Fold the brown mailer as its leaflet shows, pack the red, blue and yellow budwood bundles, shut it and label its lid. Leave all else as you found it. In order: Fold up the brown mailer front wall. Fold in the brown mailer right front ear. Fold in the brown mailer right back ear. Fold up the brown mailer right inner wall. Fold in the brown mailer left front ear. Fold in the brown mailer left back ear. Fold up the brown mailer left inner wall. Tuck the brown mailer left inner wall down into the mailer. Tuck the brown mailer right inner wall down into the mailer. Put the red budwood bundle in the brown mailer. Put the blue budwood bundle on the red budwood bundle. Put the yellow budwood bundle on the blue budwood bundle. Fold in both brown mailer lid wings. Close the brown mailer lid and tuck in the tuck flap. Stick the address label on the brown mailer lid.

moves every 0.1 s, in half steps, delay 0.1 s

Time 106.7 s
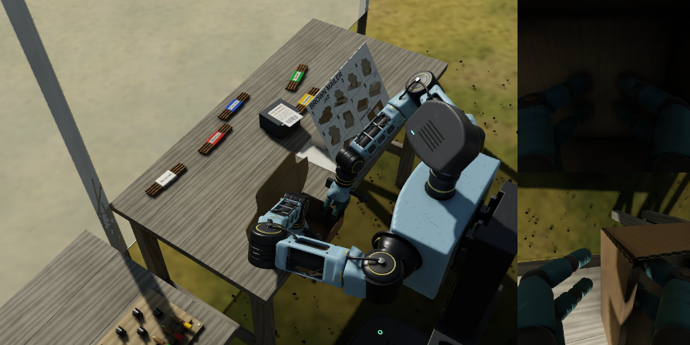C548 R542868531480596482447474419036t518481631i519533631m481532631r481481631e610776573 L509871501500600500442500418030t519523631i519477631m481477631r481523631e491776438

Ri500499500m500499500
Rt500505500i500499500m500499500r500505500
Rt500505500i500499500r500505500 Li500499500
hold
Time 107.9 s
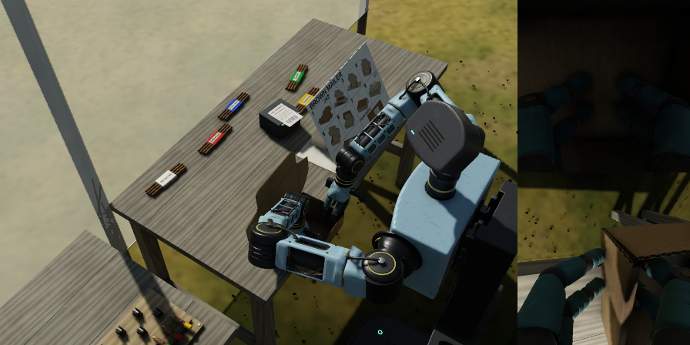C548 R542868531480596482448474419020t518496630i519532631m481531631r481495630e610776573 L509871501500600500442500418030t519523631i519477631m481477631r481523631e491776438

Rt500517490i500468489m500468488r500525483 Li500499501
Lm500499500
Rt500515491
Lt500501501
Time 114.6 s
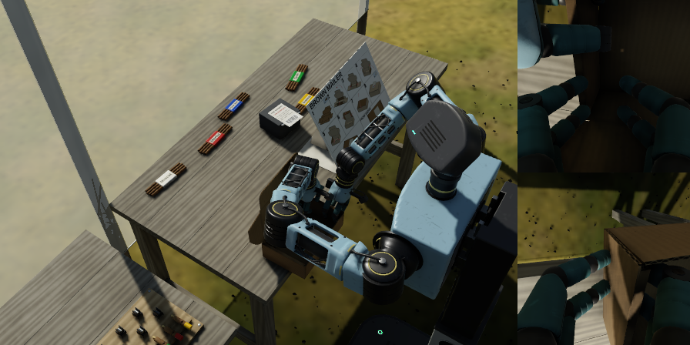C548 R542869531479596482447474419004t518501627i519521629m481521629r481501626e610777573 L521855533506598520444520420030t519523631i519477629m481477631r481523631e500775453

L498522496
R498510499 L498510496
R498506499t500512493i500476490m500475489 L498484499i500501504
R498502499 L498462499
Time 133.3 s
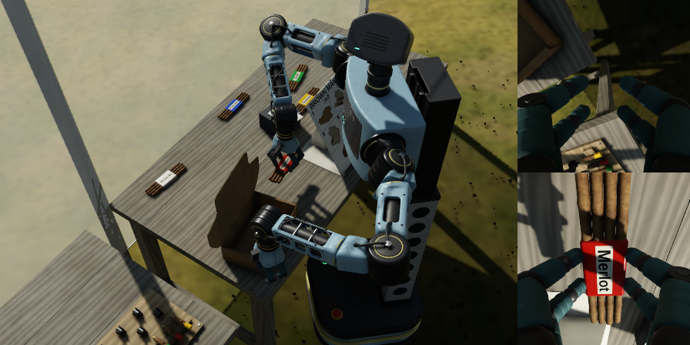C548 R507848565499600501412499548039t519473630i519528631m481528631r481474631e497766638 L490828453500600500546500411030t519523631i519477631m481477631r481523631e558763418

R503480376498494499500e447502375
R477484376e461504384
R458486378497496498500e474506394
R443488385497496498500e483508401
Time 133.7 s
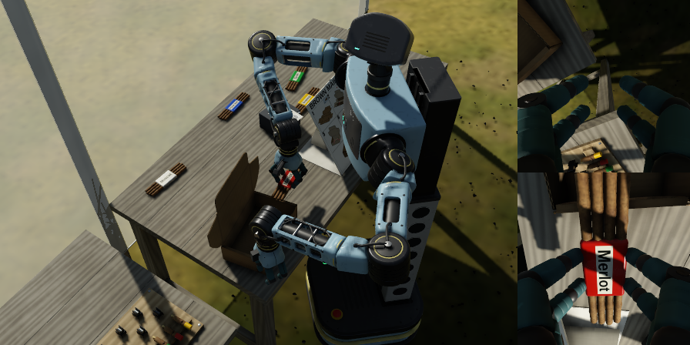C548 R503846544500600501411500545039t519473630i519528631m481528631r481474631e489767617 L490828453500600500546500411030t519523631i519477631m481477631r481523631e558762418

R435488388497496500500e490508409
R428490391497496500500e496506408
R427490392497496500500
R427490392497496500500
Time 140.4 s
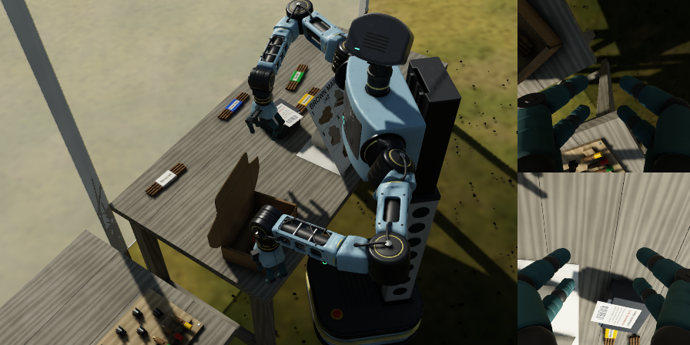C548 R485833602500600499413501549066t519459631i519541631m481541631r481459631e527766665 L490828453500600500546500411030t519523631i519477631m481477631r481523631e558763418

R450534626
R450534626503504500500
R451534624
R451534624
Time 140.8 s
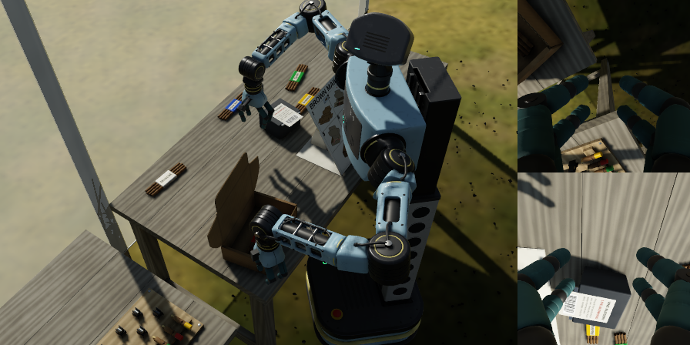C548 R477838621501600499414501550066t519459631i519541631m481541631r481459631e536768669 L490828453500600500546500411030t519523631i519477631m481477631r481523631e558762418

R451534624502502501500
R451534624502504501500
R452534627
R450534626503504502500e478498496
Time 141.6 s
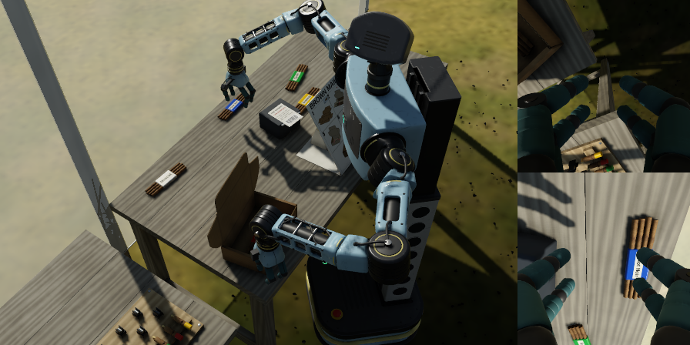C548 R459851666501600499415501553066t519459631i519541631m481541631r481459631e531769667 L490828453500600500546500411030t519523631i519477631m481477631r481523631e558762418

R468520584503502502500
R486510545
hold
hold
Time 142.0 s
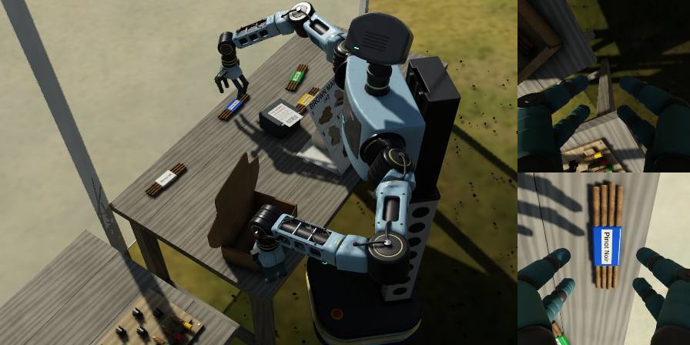C548 R455854676500600499416501554066t519459631i519541631m481541631r481459631e525770664 L490828453500600500546500411030t519523631i519477631m481477631r481523631e558762418

R502498501
hold
hold
R501526498500502500500
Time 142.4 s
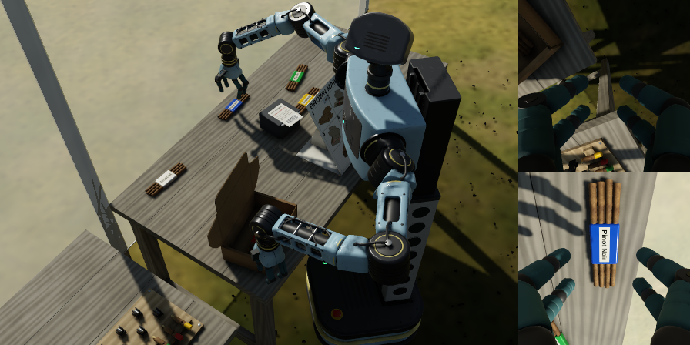C548 R455854676500600500416500554066t519459631i519541631m481541631r481459631e525770664 L490828453500600500546500411030t519523631i519477631m481477631r481523631e558762418

R501552498
R503568500500504500500
R501568498
R501556498
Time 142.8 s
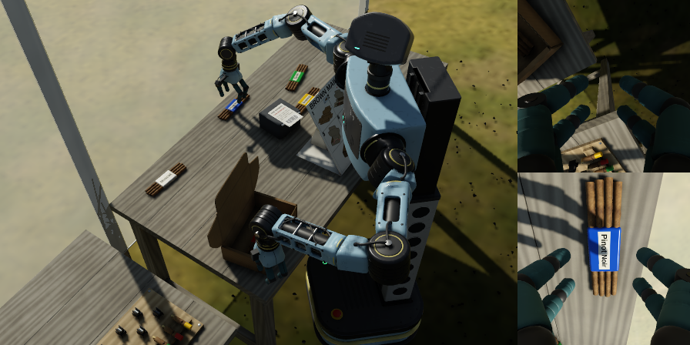C548 R455862676500600500417500555066t519459631i519541631m481541631r481459631e521773662 L490828453500600500546500411030t519523631i519477631m481477631r481523631e558762418

R503544500
R504536498
R503530500
R501520498
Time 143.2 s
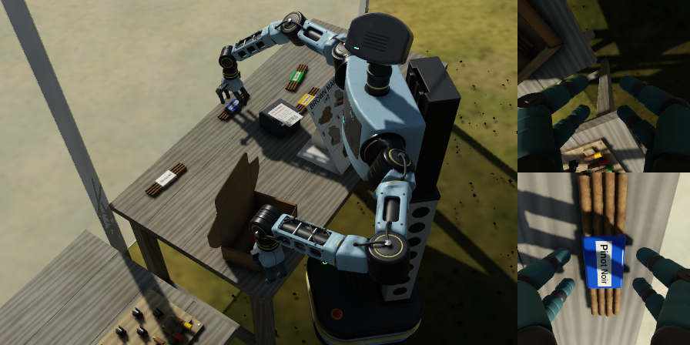C548 R455871676500600500417500556066t519459631i519541631m481541631r481459631e519777660 L490828453500600500546500411030t519523631i519477631m481477631r481523631e558762418

hold
hold
hold
hold
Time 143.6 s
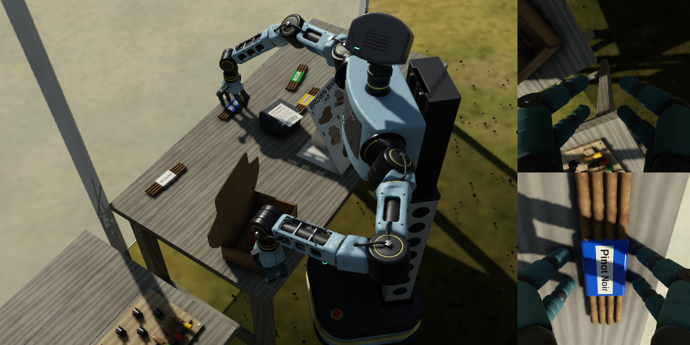C548 R455872676500600500417500556066t519459631i519541631m481541631r481459631e518777659 L491828453500600500546500411030t519523631i519477631m481477631r481523631e558762418

Rt500513500i500488500m500488500r500512500
hold
Rt500512500i500488500m500488500r500512500
Rt500507500i500488500m500488500r500512500
Rt500504500i500495500m500495500r500505500
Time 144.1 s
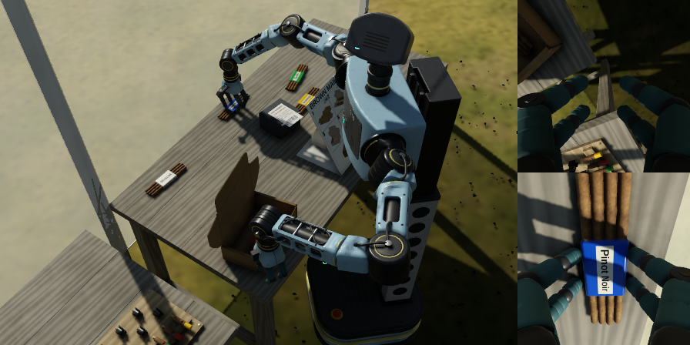C548 R455872676500600500417500556042t519472631i519530631m481531631r481469631e518777659 L491828453500600500546500411030t519523631i519477631m481477631r481523631e558762418

Rt500499500i500501500m500495500r500505500
Rt500502499i500496499
Rt500507498i500488497m500489497r500511497
Rt500513497i500480495m500481495r500518495
Rt500514497i500479494m500478494r500521494
Rr500519495
Ri500479494
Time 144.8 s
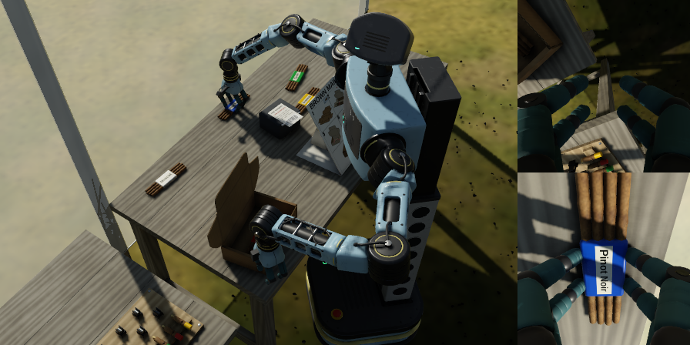C548 R455872676500600500417500556039t519473630i519528631m481528631r481473631e518777659 L490828453500600500546500411030t519523631i519477631m481477631r481523631e558762418

hold
Rm500480494
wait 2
R503478500
R503452500
R501422498
R502406494
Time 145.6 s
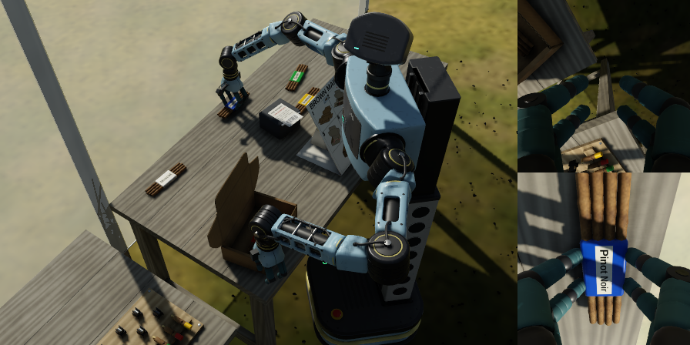C548 R455864676500600500417500556039t519473630i519528631m481528631r481473631e521774662 L490828453500600500546500411030t519523631i519477631m481477631r481523631e558762418

R506406469500496500500
R510414442500492500500
R513434411500488500500
R516452391498484499500e517482511
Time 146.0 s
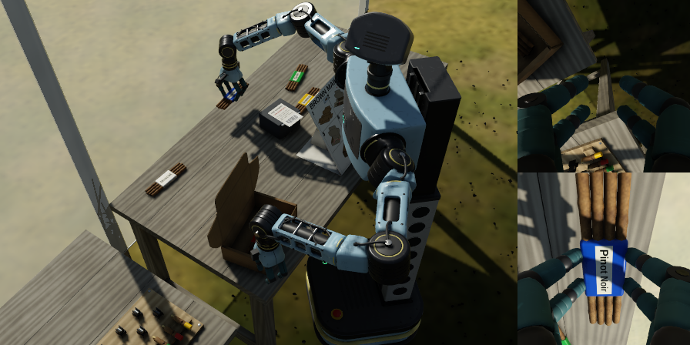C548 R456850666499600500414499551039t519473630i519528631m481528631r481473631e528769666 L490828453500600500546500411030t519523631i519477631m481477631r481523631e558762418

R519464378498482499500
R521468372498482499500
R524472372498482499500
R524474372498482499500
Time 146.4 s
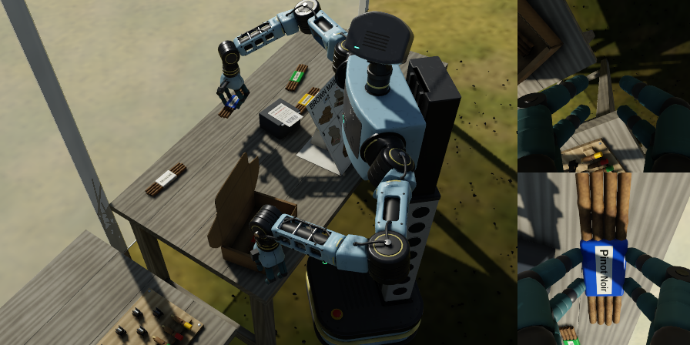C548 R459845644499600500409499542039t519473630i519528631m481528631r481473631e530767666 L490828453500600500546500411030t519523631i519477631m481477631r481523631e558762418

R525474373498482499500
R527476371498482499500e467488484 Le499500502
R527476371498482499500
R527476371498482499500
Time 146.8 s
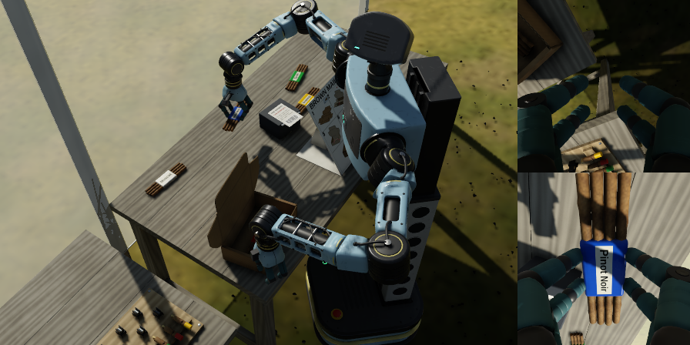C548 R463841622499600500405499532039t519473630i519528631m481528631r481473631e525766664 L490828453500600500546500411030t519523631i519477631m481477631r481523631e558762418

R528476372498482499500
R527478381498482499500
R519484416
hold
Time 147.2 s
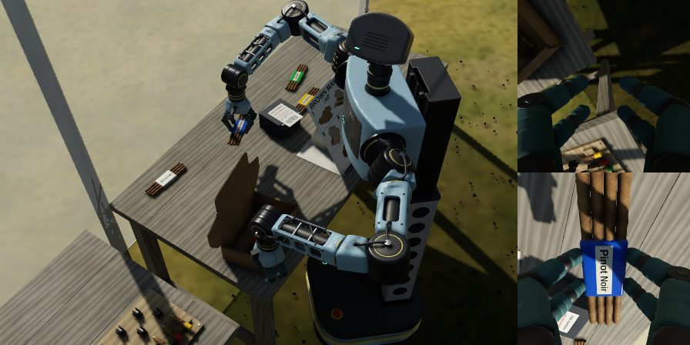C548 R466837605500600500403500524039t519473630i519528631m481528631r481473631e517764659 L490828453500600500546500411030t519523631i519477631m481477631r481523631e558762418

R507496488
R504500498500498500500
hold
hold
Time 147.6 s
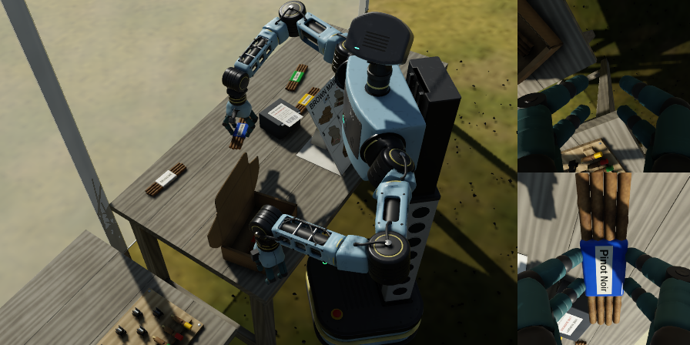C548 R466837603500600500403500523039t519473630i519528631m481528631r481473631e516764659 L490828453500600500546500411030t519523631i519477631m481477631r481523631e558762418

B499503496
B497512483
B494525466
B492536451
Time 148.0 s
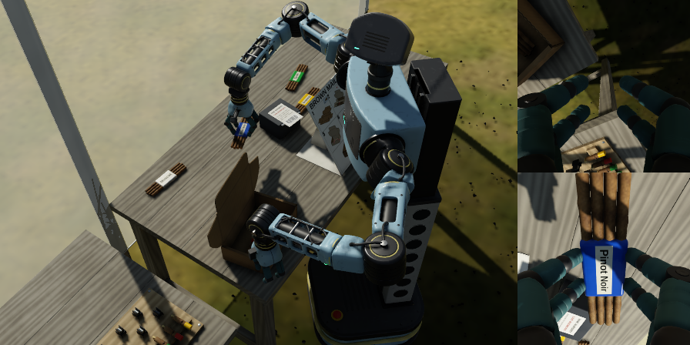C548 R471838605500600500404500528039t519473630i519528631m481528631r481473631e524764657 L487828454500600500541500409030t519523631i519477631m481477631r481523631e554762415

B490544441
B490547436
B490546437
B491541443
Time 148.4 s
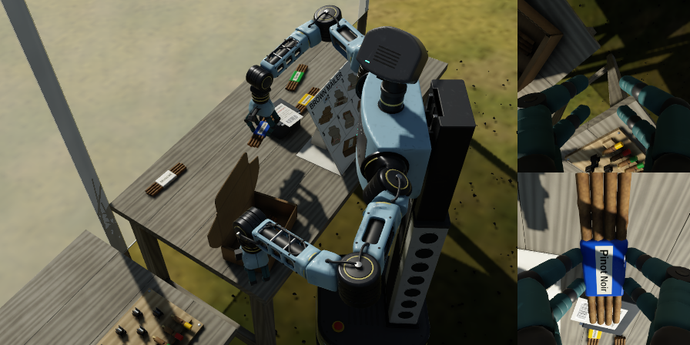C548 R492837603500600500412500547039t519473630i519528631m481528631r481473631e551764646 L477828452500600500521500402030t519523631i519477631m481477631r481523631e535762403

B493533455
R502500504 B495521471
B498508488
hold
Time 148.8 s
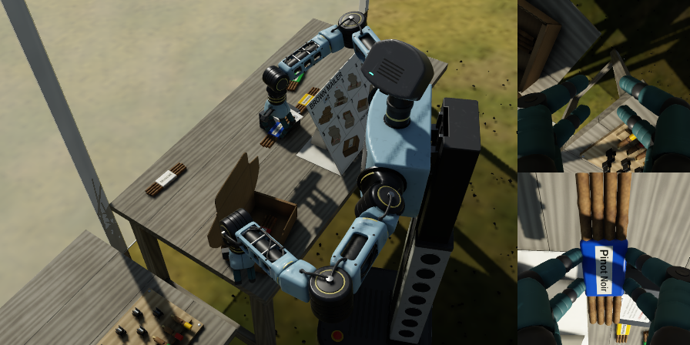C548 R499837602500600500416500553039t519473630i519528631m481528631r481473631e565764639 L472828452500600501514500401030t519523631i519477631m481477631r481523631e524762398

hold
hold
hold
hold
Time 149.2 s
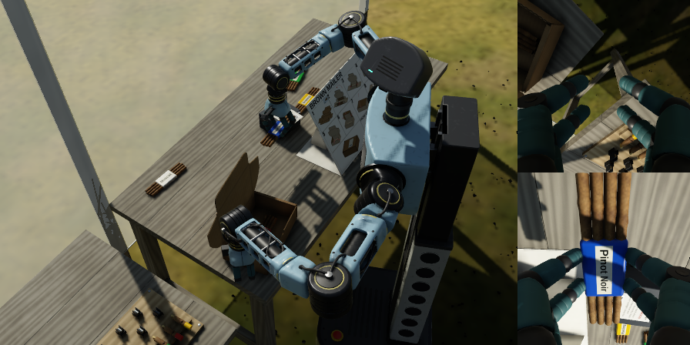C548 R499837603500600500415500553039t519473630i519528631m481528631r481473631e564764639 L472828454500600500514500401030t519523631i519477631m481477631r481523631e525762398

R514506455500498500500
R525516418
R536520389500496500500
R539518378500496500500
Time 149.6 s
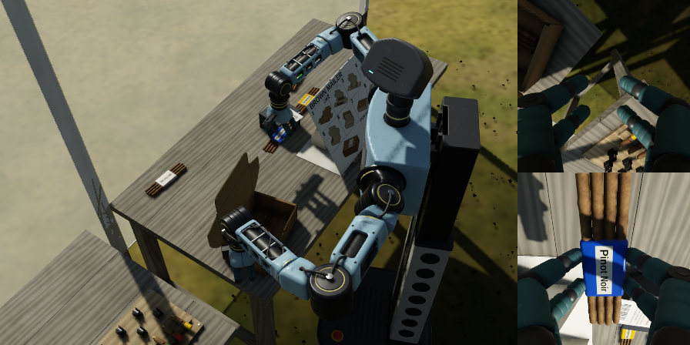C548 R502839592500600501415500552039t519473630i519528631m481528631r481473631e560765637 L472828453500600500514500401030t519523631i519477631m481477631r481523631e525762398

R546516376500494500500e440504473
R547512377e433504466
R549508378497496500500e429502458
R545506380497496500500
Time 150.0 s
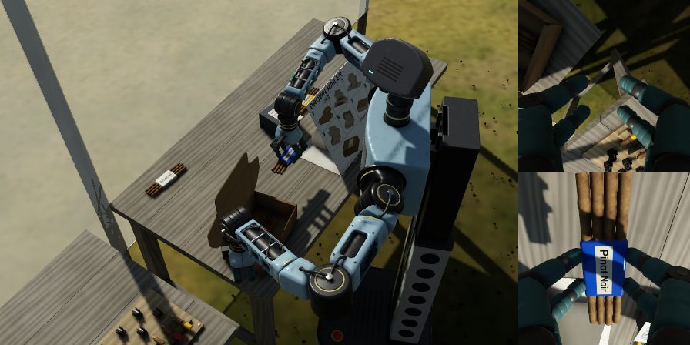C548 R509842570500600501413499550039t519473630i519528631m481528631r481473631e548766632 L473828453500600500514500401030t519523631i519477631m481477631r481523631e525762398

R526504378498494499500
R502502377498494499500
R471500378498494499500
R448500384497496500500e419510399
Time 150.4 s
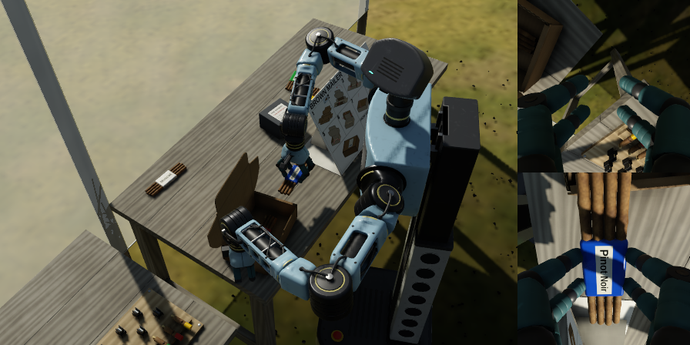C548 R509843546501600501412500547039t519473630i519528631m481528631r481473631e533768619 L472828453500600500514500401030t519523631i519477631m481477631r481523631e525762398

R434500390497496500500e430506398
R423500397499496502500
R418498401499494502500
R417498402
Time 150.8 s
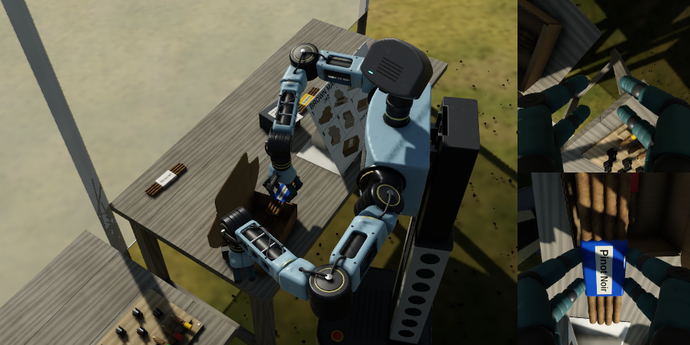C548 R496843528501600501410501544039t519473630i519528631m481528631r481473631e521769600 L472828453500600500514500401030t519523631i519477631m481477631r481523631e525762398

R417498402498496503500
R422498409498496503500
R445498437
R471498469
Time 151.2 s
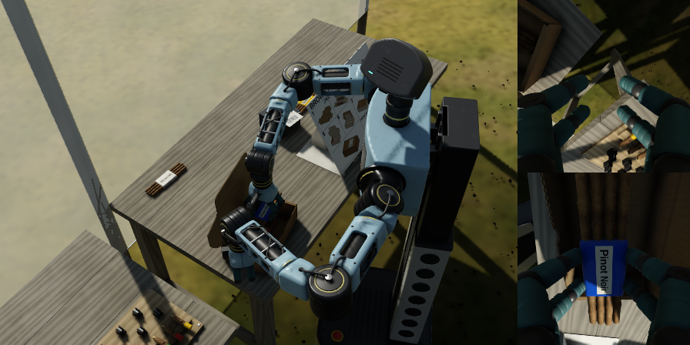C548 R484843515501600501409501542039t519473630i519528631m481528631r481473631e516772582 L472828453500600500514500401030t519523631i519477631m481477631r481523631e525762398

R491498493
hold
hold
hold
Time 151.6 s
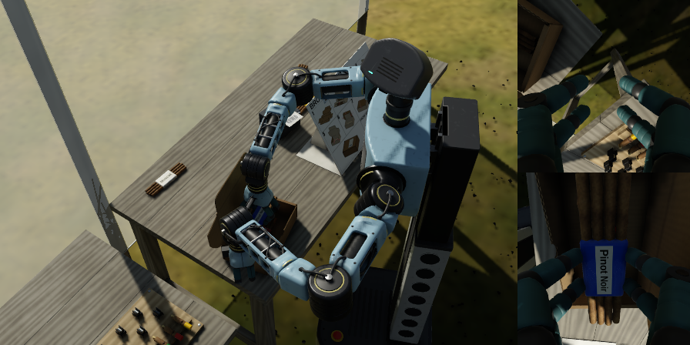C548 R483843513500600500409500542039t519473630i519528631m481528631r481473631e516773581 L472828453500600500514500401030t519523631i519477631m481477631r481523631e525762398

hold
hold
R502498504
R501498506
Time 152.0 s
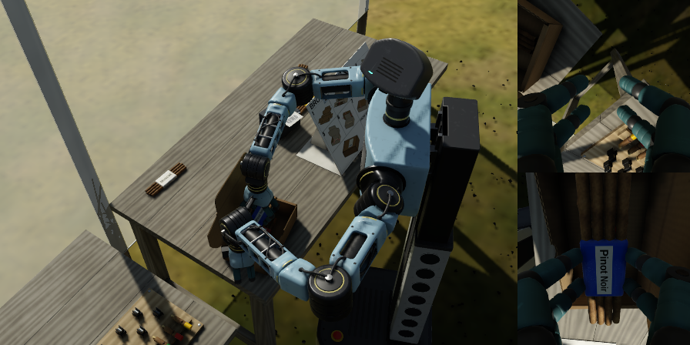C548 R483843513500600500409500542039t519473630i519528631m481528631r481473631e516773581 L472828453500600500514500401030t519523631i519477631m481477631r481523631e525762398

hold
hold
hold
R503532500e500514490
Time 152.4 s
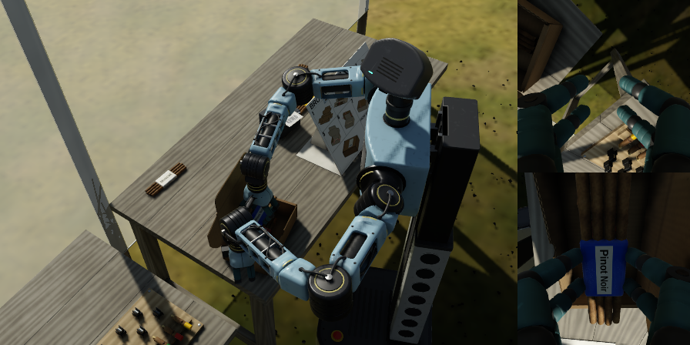C548 R482843514500600500409500542039t519473630i519528631m481528631r481473631e516773581 L472828453500600500514500401030t519523631i519477631m481477631r481523631e525762398

R503566500e503526487
R502590501
R503594502
R503582502
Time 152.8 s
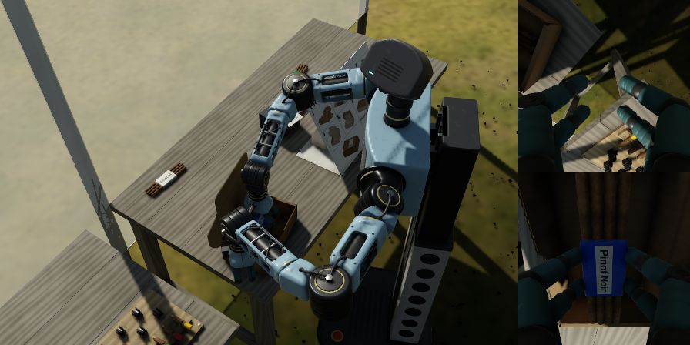C548 R482856514500600501409500542039t519473630i519528631m481528631r481473631e517779578 L472828453500600500514500401030t519523631i519477631m481477631r481523631e525762398

R503566502
R503548502
R503536502
R503520500
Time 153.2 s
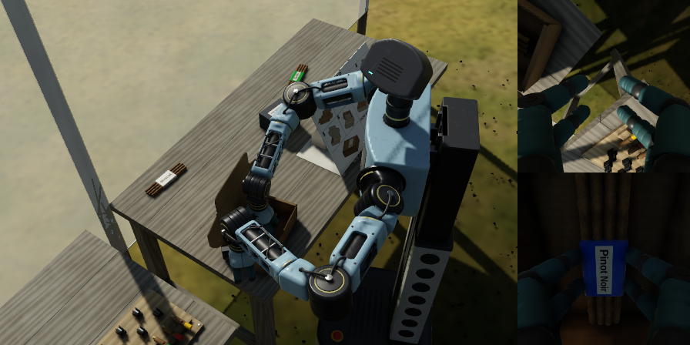C548 R483867514500600501409500542039t519473630i519528631m481528631r481473631e518784576 L472828453500600500514500401030t519523631i519477631m481477631r481523631e525762398

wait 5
Rt500506499i500489498m500490498r500510498
Rt500499500i500499500m500499500r500499500
Rt500498500i500502500m500502500r500498500
Rt500496500i500504500m500504500r500496500
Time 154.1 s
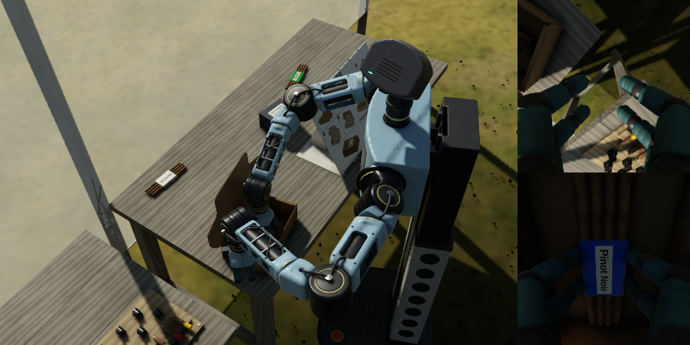C548 R482868514500600500409500542043t519471631i519529631m481529631r481471631e518785576 L472828453500600500514500401030t519523631i519477631m481477631r481523631e525762398

Rt500494500i500506500m500507500r500494500
Rt500494500i500506500r500494500
Rt500496500i500504500m500504500r500496500
hold
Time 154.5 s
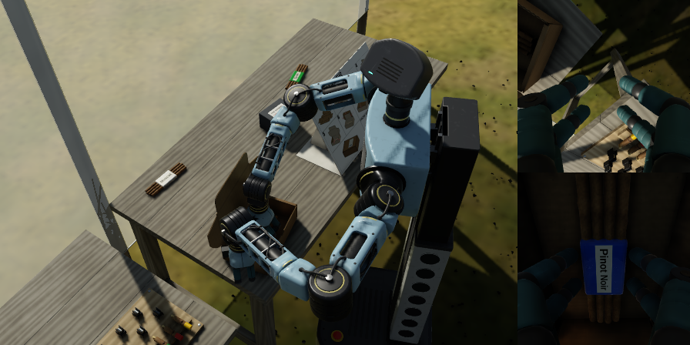C548 R482868514500600500409500542054t519465631i519535631m481535631r481466631e518785576 L472828453500600500514500401030t519523631i519477631m481477631r481523631e525762398

hold
hold
R503466502t500494500i500506500m500506500r500493500
R503432502e492460517
R507398508r500494500e489442527
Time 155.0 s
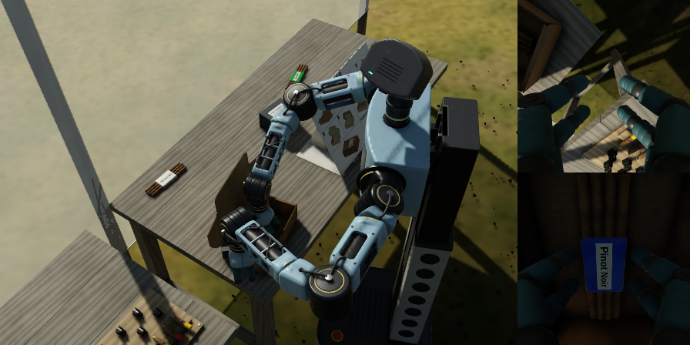C548 R482861514500600500409500542063t519460631i519539631m481539631r481461631e517782577 L472828453500600500514500401030t519523631i519477631m481477631r481523631e525762398

R515386517e492438537
R537402544e501448567
R558428573e512456593
R573454595500502497500e523464607
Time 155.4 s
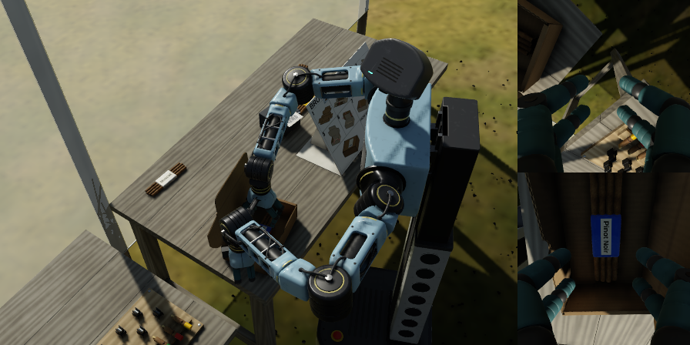C548 R489845522499600500409499542065t519459631i519541631m481541631r481459631e517772588 L472828453500600500514500401030t519523631i519477631m481477631r481523631e525762398

R580468605500504497500
R583474608
R582478609501504498500
R570478615501504498500
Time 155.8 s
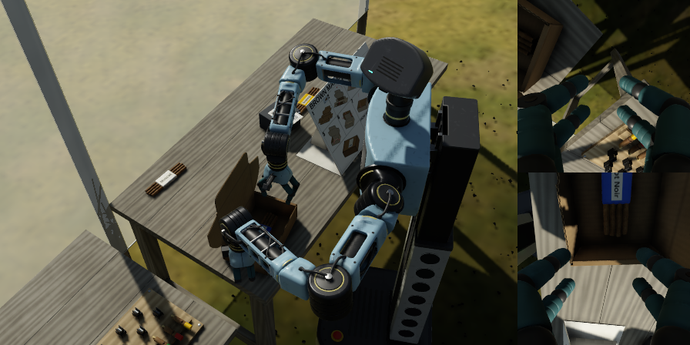C548 R503840540499600499410499544065t519459631i519541631m481541631r481459631e525768608 L472828453500600500514500401030t519523631i519477631m481477631r481523631e525761398

R554478623501504498500
R528480631e588480599 Le499500502
R502482634502504497500e590484586
R476486631e579486564
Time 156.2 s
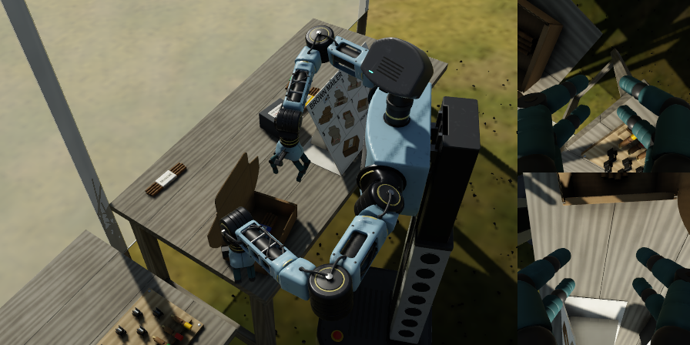C548 R507837559499600499411500546065t519459631i519541631m481541631r481459631e541765626 L473828453500600500514500401030t519523631i519477631m481477631r481523631e525762398

R459488628501504498500
R450490626501504498500
R452492627
R459492630503504500500
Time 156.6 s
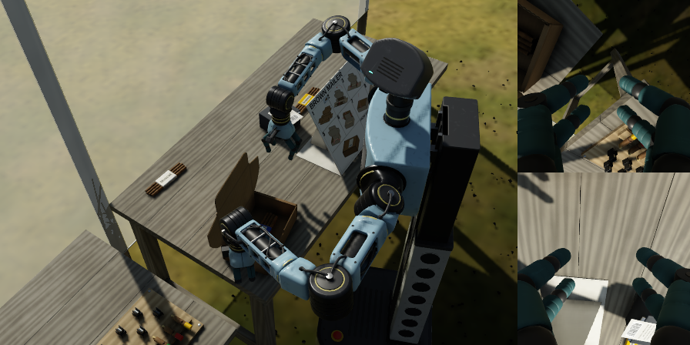C548 R499835581500600499412501548065t519459631i519541631m481541631r481459631e552764634 L472828453500600500514500401030t519523631i519477631m481477631r481523631e525762398

R470496633502504501500
R483498636502504501500
R493502636e555500520
R502504638502504501500
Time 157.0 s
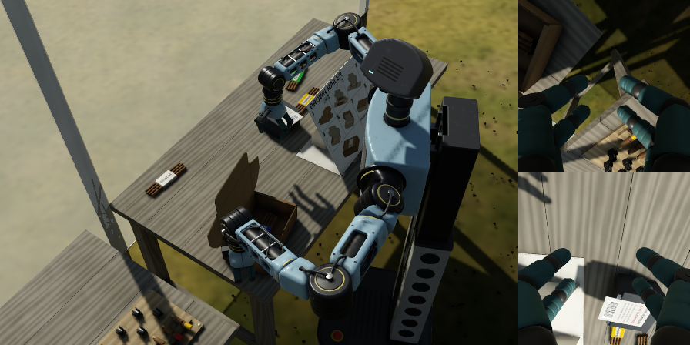C548 R495835604500600499413501549065t519459631i519541631m481541631r481459631e562765638 L473828453500600500514500401030t519523631i519477631m481477631r481523631e525762398

R509506639
R516506636503504500500
R520508634
R528512631503504500500
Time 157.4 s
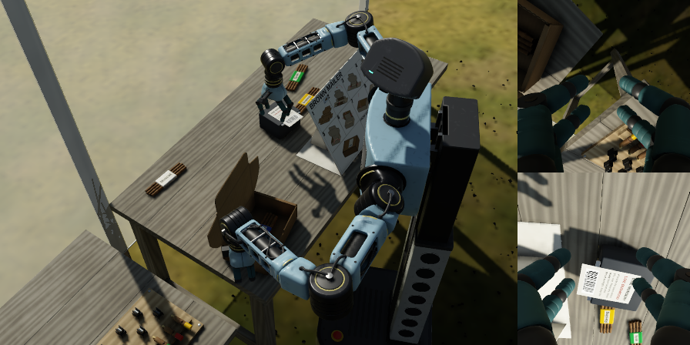C548 R497836628500600499414500551065t519459631i519541631m481541631r481459631e571766641 L473828453500600500514500401030t519523631i519477631m481477631r481523631e525762398

R537518628
R548526624502504501500
R558530618
R567536613502504501500
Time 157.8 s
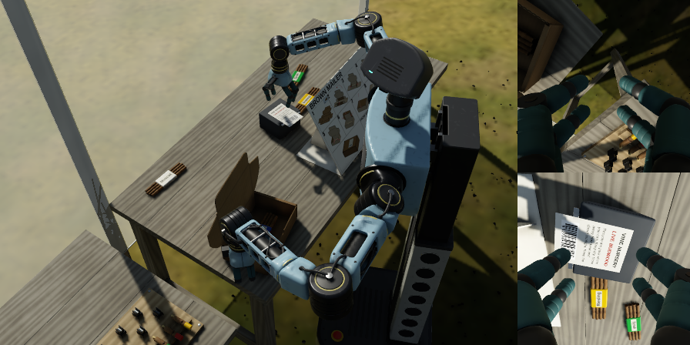C548 R506841652500600499415500553065t519459631i519541631m481541631r481459631e579767642 L473828453500600500514500401030t519523631i519477631m481477631r481523631e525762398

R575538606
R580542603501504498500
R582542599
R582542599503504500500
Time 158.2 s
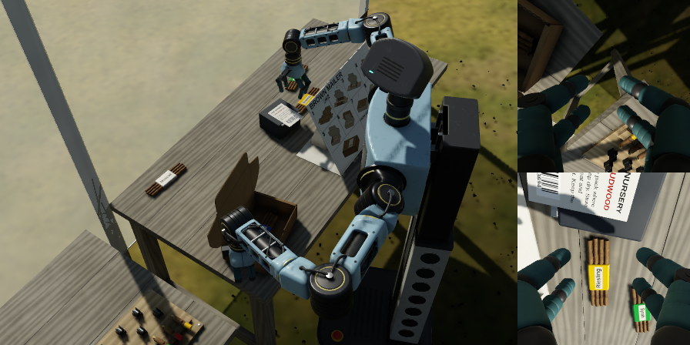C548 R520848670500600499416501555065t519459631i519541631m481541631r481459631e586769642 L473828453500600500514500401030t519523631i519477631m481477631r481523631e525762398

R577540593
R556528564
hold
hold
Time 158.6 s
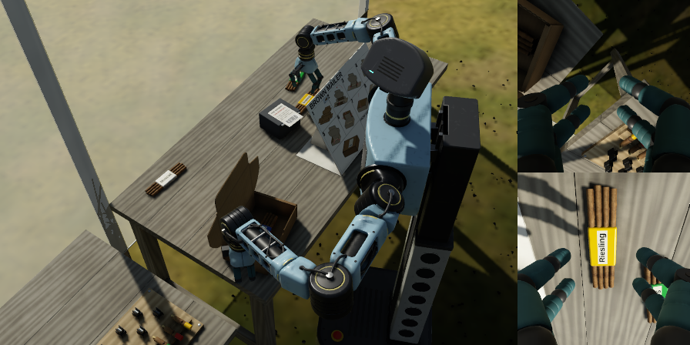C548 R529853680500600500417500555065t519459631i519541631m481541631r481459631e588770642 L473828453500600500514500401030t519523631i519477631m481477631r481523631e525762398

hold
R501498498
hold
R501514498
